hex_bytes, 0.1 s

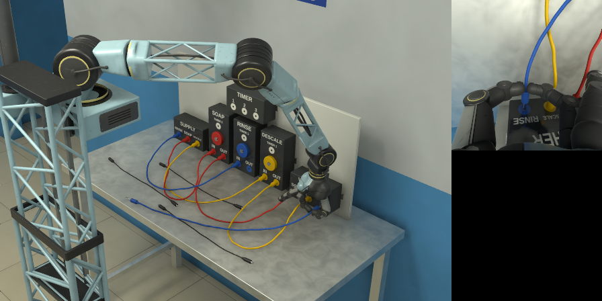R 306 1318 1934, -4 98 17, -70 -15 70, 2, tips 0 -15 158, 30 117 163, 0 10 161, -30 118 163. Camera 1382, 0 48 88, 100 0 0

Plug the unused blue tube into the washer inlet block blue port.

7F48007EC8027D47EAFFA800800800800800800800800800800800800
